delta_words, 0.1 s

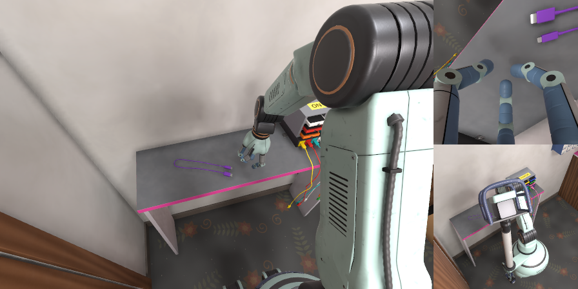R 129 616 438, -9 100 0, -50 -4 86, 22, tips 0 -27 149, 13 8 147, -13 8 146. Base. Head -15 50. Camera 1524, 0 77 64, 100 0 0

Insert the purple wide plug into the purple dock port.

R left 33 up 1 near 8 tipaway 1 ccw 14 tipright 2 close 1t500501501i500500500m500500500
